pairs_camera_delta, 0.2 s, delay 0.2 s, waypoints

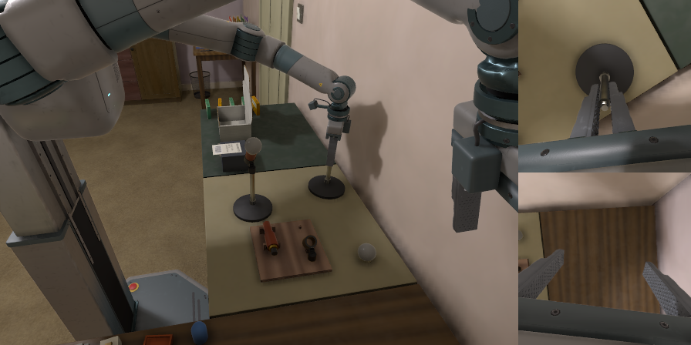R 248 99 314, 29 80 52, -5 55 -83, 128. L 252 -41 1079, 0 82 58, 31 -55 78, 15. Base. Camera 1494, 0 -81 -58

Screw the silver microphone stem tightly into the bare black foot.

R: position x=+0 y=+0 z=+0 rotation rx=-0.2 ry=+0.9 rz=+0.0 | L: position x=+0 y=-1 z=+0 rotation rx=+0.0 ry=-0.4 rz=-0.2 grip=+11 | base forward=+0 left=+0 turn_left=+0.0
